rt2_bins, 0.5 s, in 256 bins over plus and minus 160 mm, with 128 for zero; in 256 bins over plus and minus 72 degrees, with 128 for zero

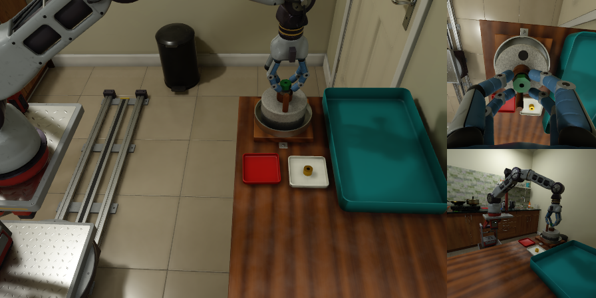R 939 260 972, 0 0 -100, 99 11 0, 24, tips 19 -20 146, 18 20 146, -18 20 147, -18 -20 146. Camera 855 -561 1624, -8 66 -75, 100 7 -5

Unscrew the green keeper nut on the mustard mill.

0 128 128 128 128 127 29 207 128 128 128 128 128 128 128 128 128 128 128 128
